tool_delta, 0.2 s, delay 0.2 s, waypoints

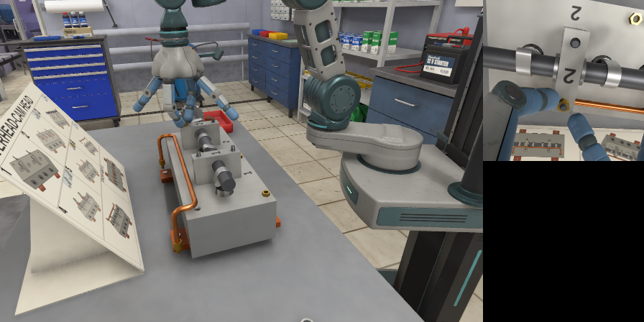R -141 234 670, 0 100 0, -31 0 -95, 20, tips 0 -19 158, 124 0 138, 0 20 158, -124 0 138. Base. Camera 413, -1 47 88, 100 3 0

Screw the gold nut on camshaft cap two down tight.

R500500505500500428499t500500500i500500500m500500500r500500501 B500500500
